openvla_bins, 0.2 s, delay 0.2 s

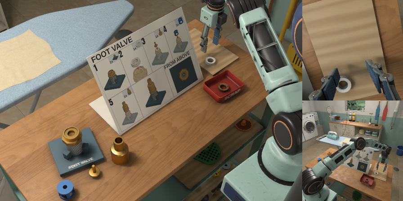R 241 -234 1581, 0 66 75, 75 -50 44, 60. Base. Camera 1097, 1 -66 -75

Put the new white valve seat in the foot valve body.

128 135 123 128 128 128 111 128 128 128
